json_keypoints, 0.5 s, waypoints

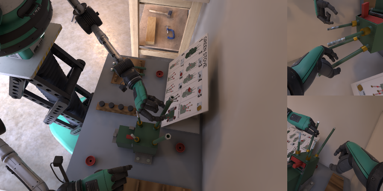R 444 -367 230, 59 49 -64, 68 14 72, 20, tips 15 23 124, 15 71 125, 7 43 74, -10 40 66, -21 39 60. L 544 -164 282, 95 -16 -26, 13 98 -13, 28, tips 15 -25 124, 24 -68 125, 6 -68 125, -10 -40 66, -21 -39 59. Base. Camera 511 -445 883, -7 49 -87, 99 17 2
{"right": {"points": [373.4, -426.1, 307.1, 430.3, -369.7, 215.5, 457.1, -364.1, 244.2], "thumb": [14.9, 22.6, 124.5], "index": [14.9, 71.1, 125.0], "middle": [6.5, 43.4, 74.1], "ring": [-9.8, 39.7, 66.1], "little": [-21.1, 38.9, 59.7]}, "left": {"points": [429.5, -145.0, 313.3, 546.8, -140.2, 278.7, 540.7, -187.7, 285.2], "thumb": [15.2, -24.8, 124.3], "index": [24.0, -68.2, 125.2], "middle": [6.2, -68.0, 125.5], "ring": [-9.6, -39.8, 65.8], "little": [-21.4, -39.4, 59.2]}, "base": [0.0, 0.0, 0.000]}

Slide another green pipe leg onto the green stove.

{"right": {"points": [373.4, -426.0, 307.1, 430.2, -369.6, 215.5, 457.1, -363.9, 244.3], "thumb": [14.8, 22.7, 124.5], "index": [14.8, 70.8, 125.0], "middle": [6.5, 43.5, 74.3], "ring": [-9.8, 39.8, 66.1], "little": [-20.9, 38.8, 59.8]}, "left": {"points": [379.6, -102.0, 352.1, 497.8, -109.8, 321.0, 484.3, -156.3, 319.2], "thumb": [15.0, -24.7, 124.0], "index": [23.9, -68.3, 125.2], "middle": [6.2, -68.1, 125.5], "ring": [-9.8, -40.7, 65.3], "little": [-21.3, -38.6, 59.5]}, "base": [0.0, 0.2, 0.000]}
